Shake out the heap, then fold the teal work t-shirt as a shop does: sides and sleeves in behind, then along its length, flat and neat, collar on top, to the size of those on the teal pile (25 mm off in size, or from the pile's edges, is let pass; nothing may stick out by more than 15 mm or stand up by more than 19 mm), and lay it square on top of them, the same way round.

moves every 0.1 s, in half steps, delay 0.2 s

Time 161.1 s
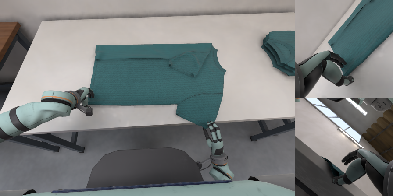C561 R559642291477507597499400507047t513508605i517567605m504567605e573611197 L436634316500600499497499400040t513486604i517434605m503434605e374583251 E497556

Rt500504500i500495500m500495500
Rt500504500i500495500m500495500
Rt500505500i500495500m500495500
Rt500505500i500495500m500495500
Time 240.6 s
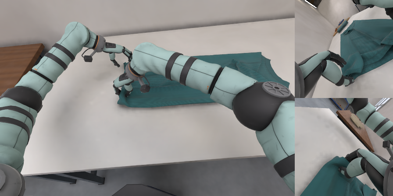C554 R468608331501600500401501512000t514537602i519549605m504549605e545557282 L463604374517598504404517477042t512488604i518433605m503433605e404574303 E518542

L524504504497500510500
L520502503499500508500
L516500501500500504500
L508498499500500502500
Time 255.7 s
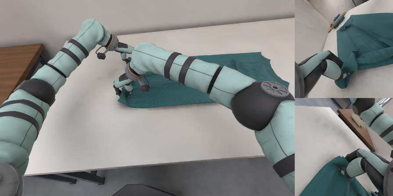C554 R468609331504600500401504512000t514537602i519549605m504549605e544557282 L471608376508600502403509477002t512467603i514452605m504453604e411573307 E518542

R506500498501500492500 L498504496
R506498498e488492499
Rt501522489m500490495
Rm499489495
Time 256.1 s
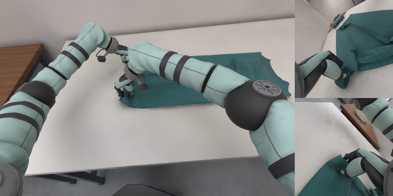C554 R470610331512599499401512512000t515536602i524546604m504549605e541555282 L470610375509600502403509477002t512467603i514452605m504453604e411575306 E518542

hold
hold
Rm501489495
Rt502511495i493494497m501497497
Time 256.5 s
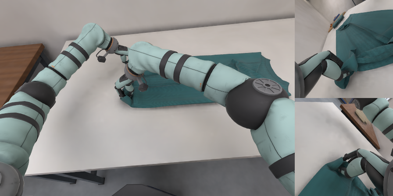C554 R470610331512599499401512512000t513536602i524545604m503549605e541555282 L470610375509600502403509477002t512467603i514452605m504453604e411575306 E518542

Rt500491501i495508500m501509499
Rt500478502i495518501m501515500
Rt501475502i498520500m501515500
Ri498516500m500511500
Rt500492500i499506500m500504500
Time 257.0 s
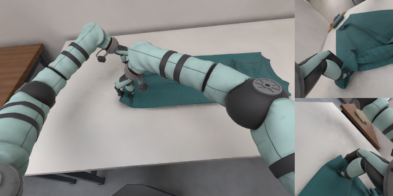C554 R470610331512599499401512512020t513525604i519556605m503559605e541555282 L470610375509600502403509477002t512467603i514452605m504453604e411575306 E518542

Rt500499500
hold
hold
hold
hold
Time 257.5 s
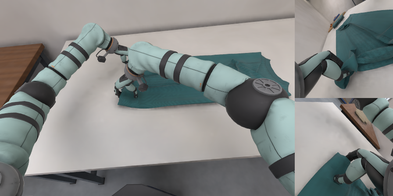C554 R470610331512599499401512512040t513513604i518566605m504565605e541555282 L470610375509600502403509477002t512467603i514452605m504453604e411575306 E518542

hold
R502498496
R502500496
R502502496500500502500
R502502498500500504500
R504502498500500504500
R504502496500500504500
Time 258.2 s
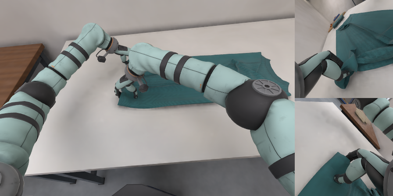C554 R470611331510599499401511512040t513513604i518566605m504565605e541556282 L470610375509600502403509477002t512467603i514452605m504453604e411575306 E518542

R502502496502500504500
R502502498502500504500
R504502498
R504504496500500504500
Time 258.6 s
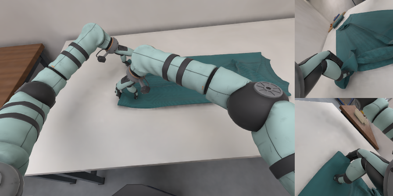C554 R470612331508600499401508512040t513513604i518566605m504565605e542557282 L470610375509600502403509477002t512467603i514452605m504453604e411575306 E518542

R502506498
R502506498m500501500
R502496496t499500500
R502496496500500498500
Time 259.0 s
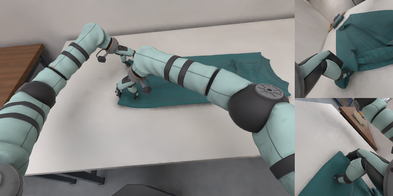C554 R470613332505600499401505512040t513513604i518565605m504565605e543558282 L470610376509600502403509477002t512467603i514452605m504453604e411575307 E518542

hold
R502498496
hold
hold
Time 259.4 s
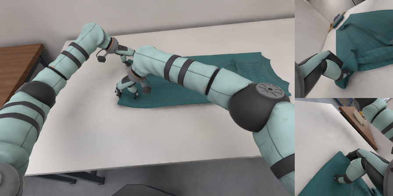C554 R470612332506600499401506512040t513513604i518566605m504566605e543558282 L470610375509600502403509477002t512467603i514452605m504453604e411575306 E518542

hold
Rm500500501
hold
Rm499500501
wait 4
Rt500500501
R502500496500500498500m500501500
R502502496
Rm501501500
hold
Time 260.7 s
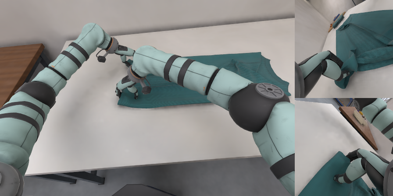C554 R470612332506600499401506512040t513513605i518566605m503565605e543558282 L470610375509600502403509477002t512467603i514452605m504453604e411575307 E518542

R502504498t500500499
Rt500502499i500498500m500499500
R504502496t500506499i500497500
Rt501513498i500493499m500497499
R506504496t502521495i500488498m500494499
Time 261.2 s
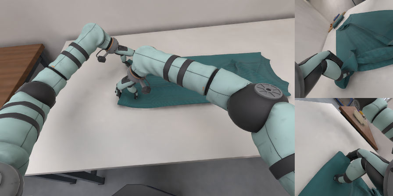C554 R470612332506600499401506512039t513514605i518565605m504565605e543558282 L470610376509600502403509477002t512467603i514452605m504453604e411575307 E518542

Rt503528491i499482496m500490498
R506502496t502524491i499484496m500490498
Rt501516494i500488497m500492499
R504500496t500508498i500493498m500495500
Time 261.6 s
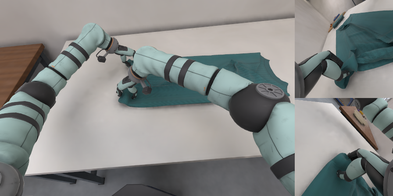C554 R470613332507600499401507512013t514531601i518554603m504559604e544558282 L470610376509600502403509477002t512467603i514452605m504453604e411575307 E518542

R504500496t500504500i500494499
R506502496t500502500i500495499
Rt500501500i500495499m500498500
R506504498t500501500i500496499
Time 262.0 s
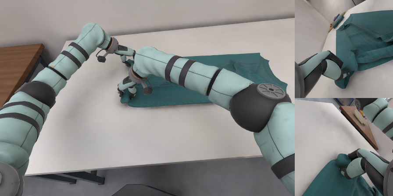C554 R471613332507600499401507512002t514537600i517551604m503553603e544558282 L470610376509600502403509477002t512467603i514452605m504453604e411575307 E518542

R506504498i500495499m500498500
R508504497t501509497i500490497m500495499
Rt501515493i499486495m500493498
R506504498t502516492i499486494m500493497
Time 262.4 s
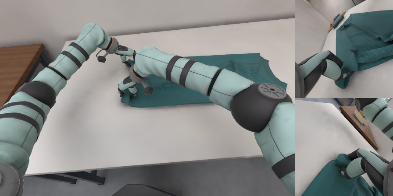C554 R471613332506600499401506511003t514537601i518551604m503552604e545558282 L470610376509600502403509477002t512467603i514452605m504453604e411575307 E518542

R506504498t501517492i499485494m500492497
R506504496
R506504496
R506504498t502517491i500483493
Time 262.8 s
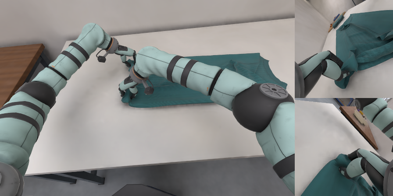C554 R472613332506600499401506512001t514537601i517551604m503551604e545558282 L470610376509600502403509477002t512467603i514452605m504453604e411575307 E518542

R508504499m501492497
R506504496
Rt501518491
hold
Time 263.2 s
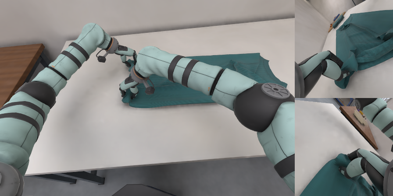C554 R473613332506600499401506512001t515538601i519551604m503551604e546558282 L470610376509600502403509477002t512467603i514452605m504453604e411575307 E518542

hold
R504502496
hold
Ri497483493
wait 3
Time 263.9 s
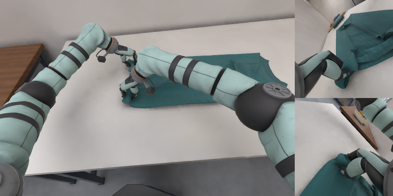C554 R473613331506600499401507512000t515537601i518551604m503550604e547558282 L470610376509600502403509477002t512467603i514452605m504453604e411575307 E518542

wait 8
R504498500 L502494498
R504494500 L504490498
R504486498500500502500 L506486498500500502500
R506478496i500482493 L508482499
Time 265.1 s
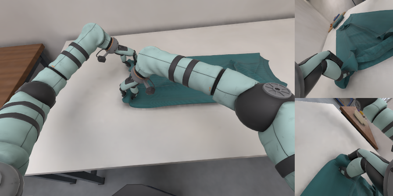C554 R473613331507600499401507511000t514538601i517551605m503550604e547558282 L470610376509600502403509477002t512467603i514452605m504453604e411574307 E518542

R506476496502500502500 L508480499500500502500
R504476496t502519491m500493497 L506482498
R504476496500500502500t501519490i499482492m500492497 L506482498498500504500
R506478498t501520490 L506482498
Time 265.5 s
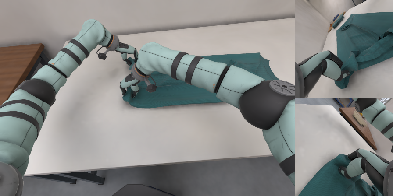C554 R474609331505600499401505511000t515537601i518550605m503549604e549556282 L471607376507600502403508477002t512467603i514452605m504453604e412573307 E518542

R506482498500500502500m501492497 L508486499
R502486496i502481492 L506490496
R502490496 L502492496
hold
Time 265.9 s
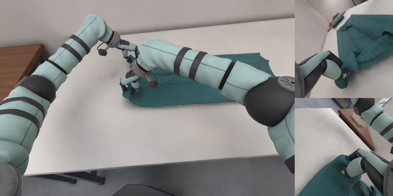C554 R474605331504600499401504511000t513537602i514551605m503548604e550554283 L473604376506600501403506477002t512467603i514452605m504453604e413571309 E518542

Rt503521489
hold
hold
Rm501492496
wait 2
Rm500492496
hold
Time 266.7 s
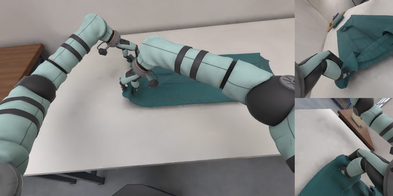C554 R474605331504600499401504511000t514537602i514551605m504548604e551554283 L473604376506600501403506477002t512467603i514452605m504453604e413571309 E518542

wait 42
R504486496502500502500 L504488498500498502500
R506474496502500504500 L506476498500498504500
R512466497500500504500 L512466499500500506500
R516460497500500504500 L518462499498500506500
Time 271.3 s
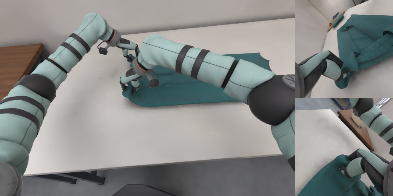C554 R475602331503600500401503511000t514537602i514551605m504548604e552553283 L473602376504600501403504476002t512467603i514452605m504453604e413569309 E518542

R520458497500500506500 L522460499497500508500
R524460498499500508500 L524460502499500508500
R528462498501500508500 L528462502497500508500
R530466500501500508500 L530464502497500508500
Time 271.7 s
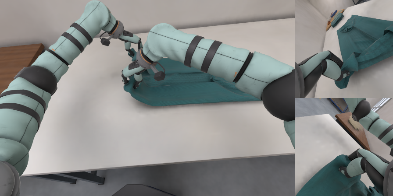C554 R479594331499600500401499511000t514538602i514551605m504548604e558551283 L477594376499600500403499477002t512467603i514452605m504453604e417564312 E518542

R528474500499500508500 L526470500499500508500
R522480499500500506500 L522480499500500506500
R512488499 L512488499
R504494496 Li503518492
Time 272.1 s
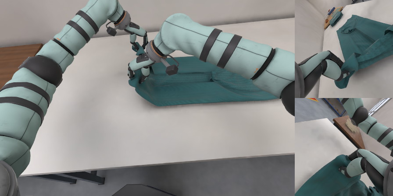C554 R484589331493600501401493512000t514538602i514551605m504548604e564550282 L482589377493600499403493477002t512467603i514452605m504453604e422560315 E518542

Re498496500
hold
Lt504474487
hold
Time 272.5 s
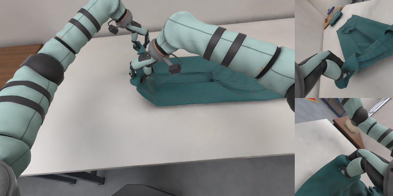C554 R485588331493600501401493511000t514538602i514551605m504548604e566549282 L483588377493600499403493477002t512467603i515452605m504453604e423559315 E518542

hold
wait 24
B501496500
B504489500
B507480500
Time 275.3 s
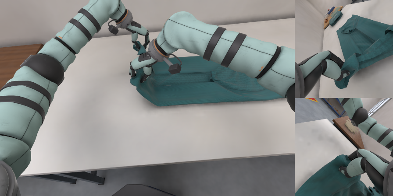C554 R485588331493600501401493511000t514538602i514551605m504548604e567549282 L483588377493600499403493477002t512467603i515452605m504453604e424559315 E518542

R510498499500500502500 B510471500
B513463500
B516456499
B518450499
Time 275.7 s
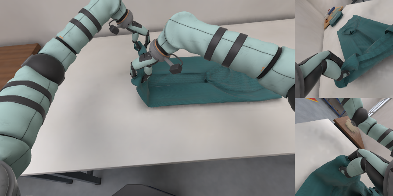C554 R486589331493600501401493511000t514538602i514551605m504548604e570550282 L484588377493600499403493477002t512467603i515452605m504453604e427559316 E518542

B520445500
R500496496 B521441500
B522438500
B523436499
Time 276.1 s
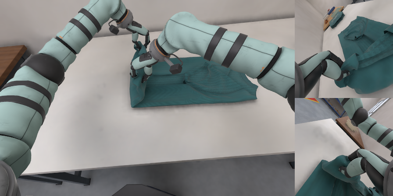C554 R485589331493600501401493511000t514538602i514551605m504548604e567549282 L484588377493600499403493477002t512467603i515452605m504453604e424559315 E518542

B523436499
B522439500
B521442500
B519445499
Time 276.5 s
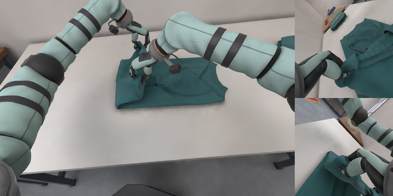C554 R484588331492600501401492511000t514538602i514551605m504548604e569549282 L483588377493600499403493477002t512467603i515452605m504453604e426559315 E518542

B517450499
B515457500
B513465500
B510473500
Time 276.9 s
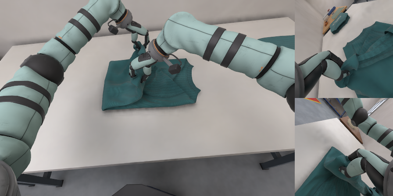C554 R484588331492600501401492511000t514538602i514551605m504548604e565549282 L483588377493600499403493477002t512467603i515452605m504453604e422559315 E518542

B507482500
B503491500
hold
hold
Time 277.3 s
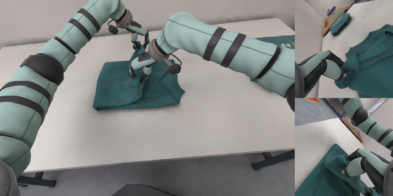C554 R484588331492600501401492511000t514538602i514551605m504548604e564549282 L482588377492600499403492477002t512467603i515452605m504453604e422559315 E518542

hold
hold
hold
hold
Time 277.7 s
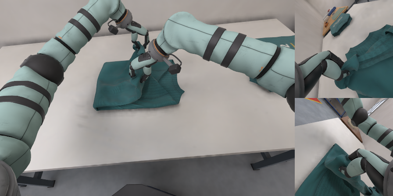C554 R485588331493600501401493511000t514538602i514551605m504548604e566549282 L483588377493600499403493477002t512467603i515452605m504453604e424559315 E518542

hold
hold
hold
hold
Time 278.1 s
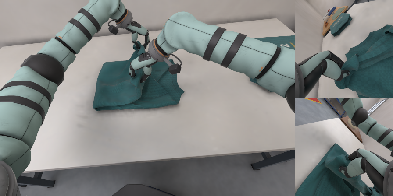C554 R484588331493600501401493511000t514538602i514551605m504548604e566549282 L483588377493600499403493477002t512467603i515452605m504453604e423559315 E518542

hold
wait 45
R508500497500500502500 L508500497500500502500
R514504497500500504500 L514504497500500504500
R522508499500500506500 L522506497498500504500
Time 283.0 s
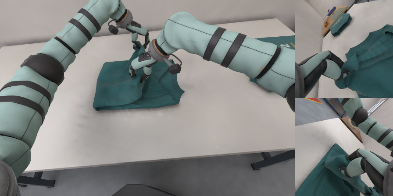C554 R485589331493600501401492511000t514538602i514551605m504548604e566550282 L483589377493600499403493477002t512467603i515452605m504453604e424559315 E518542

R528512500502500506500 L528510498498500506500
R530514498502500506500 L530514498499500508500
R530514498500500506500 L528514498499500508500
R526516498499500508500 L528512498498500506500
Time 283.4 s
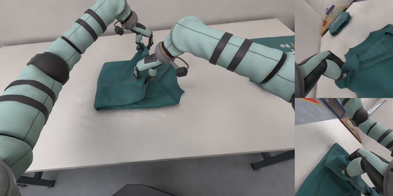C554 R489591331488599502401488511000t514538602i514551605m504548604e572554280 L488591377489599497403488477002t512467603i515452605m504453604e429559316 E518542

R526516498499500508500 L526514498498500506500
R526518498500500506500 L528516498500500506500
R526518498502500506500 L528516498499500508500
R524516498501500508500 L524518498497500508500
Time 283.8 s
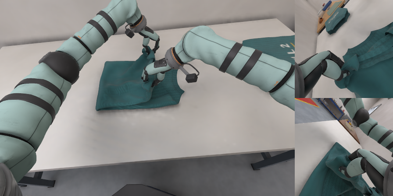C554 R495596331483599502402483511000t514538602i514551605m504548604e577559278 L494595377484599496404483477002t512467603i515452605m504453604e436559317 E518542

R524518498499500508500 L524518498497500508500
R524520498499500508500 L524518498499500508500
R522520497501500510500 L524520496499500510500m500508496
R520522497501500510500 L522520495499500510500
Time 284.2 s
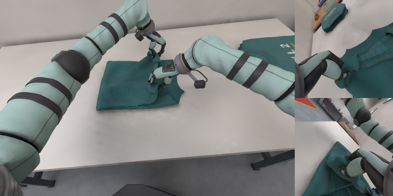C554 R499600331478598502403478511000t514538602i514551605m504548604e580564275 L498600377478597494405478478002t512467603i515452605m504453604e443559317 E518542

R520522499501500508500 L520518497497500508500
R516518499500500506500 L516516497498500506500i502518492
R512512497500500504500 L512510495500500504500
L504504494
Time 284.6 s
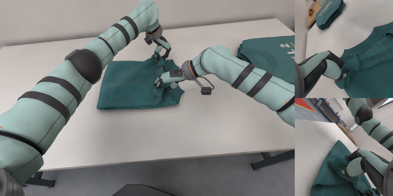C554 R504606331471596503405471511000t514538602i514551605m504548604e583571271 L503605377471596493407471478002t512468603i515452605m503454604e454558316 E518542

hold
hold
hold
hold
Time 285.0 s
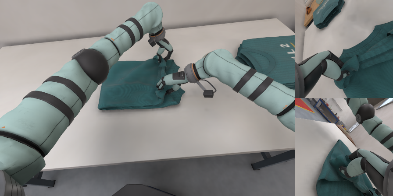C554 R505607331469595503405469511000t514538602i514551605m504548604e584572271 L505607376470595493407469478002t512468603i514453605m503454604e455558316 E518542

hold
hold
hold
L498496494
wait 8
R502498498t502519490 L500496494t504474488i503518492
R504498498t501511495i502485494m500496498 L502496494t503483493i503513495m501504498
R504496498t500497501i503495498m500501500 Lt502497499i503502499m501498500
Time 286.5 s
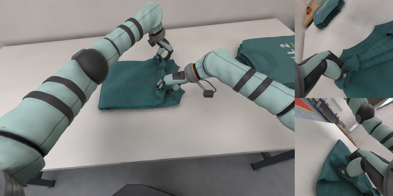C554 R505607331470595503405469511000t514538602i514551605m504548604e584572271 L504607376470595493407469478002t512468603i514453605m503454604e455558316 E518542

R504496498t499490503i503500500m500503501 L502496494t501504500i502497500m501496501
Rt498486502i503504500m500506500 L504496494t500508501i501493500m500492501
R504496498t498489502i502504501m500504501 Lt500506501i501496501m500495501
Rt499491500i501506500m500505500 L502494496t500509500i501493500m500493500
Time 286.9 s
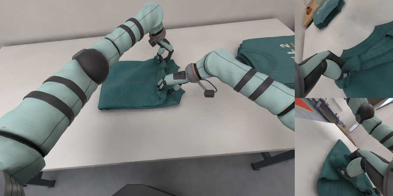C554 R506607331470595503405469511005t514532604i517550605m504550605e584572270 L505607376470595493407469478007t513470604i517450605m504451605e456558316 E518542

R502498498t500496500i500503500 Lt500504500i500496500m500497500
L500496494
R500496496t501500500
hold
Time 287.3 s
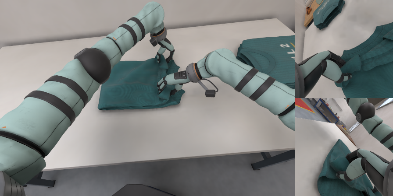C554 R507607331470595503405469511021t512522604i518556605m504556605e584572270 L506607376470595493407469478022t513478604i518444605m504444605e457557316 E518542

Li500501500
hold
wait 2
L496494494
hold
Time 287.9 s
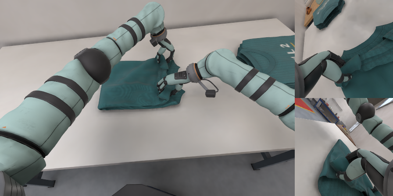C554 R507607331470595503405469511021t513522604i518556605m504556605e585572270 L506607376470595493407469478022t513478604i517444605m504444605e457557316 E518542

L498496494
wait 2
R504496498500500498500 L502494494502500498500
R508494499500500494500 L506492494502500494500
R512492501501500490500 L512492497503498490500
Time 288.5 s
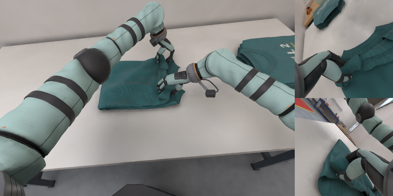C554 R507607331470595503405470511021t513522604i518556605m504556605e585572270 L506607376470595493407470478022t513478604i517444605m504444605e456558316 E518542

R516490501501500488500 L514492497503498488500
R518492501499500488500 L516492497505500488500
R518494501499500488500 L516494497505500488500
R520496499499500490500 L518496497503500488500
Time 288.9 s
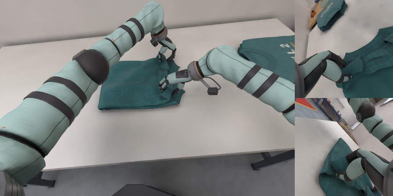C554 R510606331477597503403477511021t513522604i518556605m504556605e586568271 L509606377478597494405477477022t513478604i517444605m504444605e455559316 E518542

R520496499501500492500 L520496497503500490500
R522496501501500492500 L522496495505500490500
R524496502501500492500e504484502 L522496497505500490500
R520496499499500492500 L518496497503500490500
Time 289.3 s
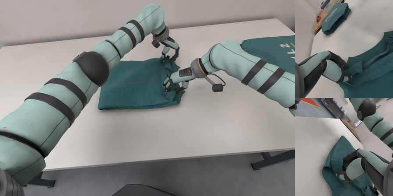C554 R515606331484599502402484511021t513522604i518556605m504556605e587565271 L514606377486599496404485476022t513478604i517444605m504444605e455560315 E518542

R516496499499500492500 L514496497503500490500
R512496499500500494500 L508496497503500492500
R508494499500500494500 L504492496503500492500
R504488496 L502486496502500494500
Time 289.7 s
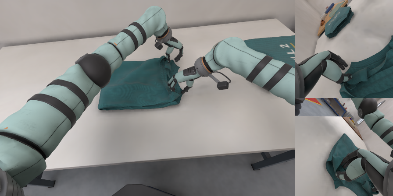C554 R519606332489599501401489511021t513522604i518556605m504556605e588563272 L518606377492600498403492476022t513478604i517444605m504444605e456561315 E518542

R502482496500500496500 L502480498502500496500
R502476496 L500476498502500496500
R502472496500500498500 L500472498500500496500
R500476496 L500474498500500496500
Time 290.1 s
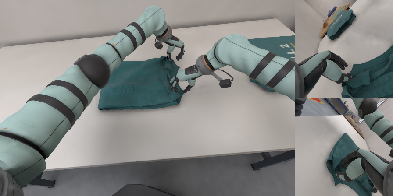C554 R520603332493600501401493511021t513522604i518556605m504556605e589560272 L519603378497600500403497476022t513478604i517444605m504444605e454561315 E518542

R500480496500500498500 L500480496
L498490496502500498500
L498494496
hold
